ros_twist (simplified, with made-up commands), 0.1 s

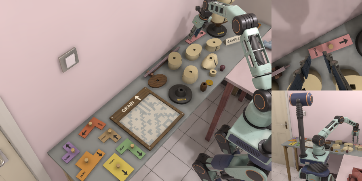R 638 -375 68, 25 -7 -97, -27 -96 0, 42. Base. Camera 0 973 1284, 40 -48 -78, -76 -65 0

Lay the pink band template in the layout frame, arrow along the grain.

twist: {linear: {x: -0.007, y: -0.084, z: -0.002}, angular: {x: -0.02, y: -0.25, z: -0.35}}
gripper: {position: 0.042}
cmd_vel: {linear: {x: 0.000, y: 0.000}, angular: {z: 0.00}}
